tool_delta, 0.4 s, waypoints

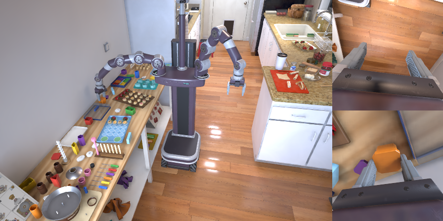R -667 1098 1795, -9 99 5, -52 0 -85, 58. L 469 862 1404, 0 100 0, 97 0 -23, 94. Base. Camera 1154, -3 58 82, 100 5 0

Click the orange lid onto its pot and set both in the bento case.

R491487449499500473490 L499497499500500500500
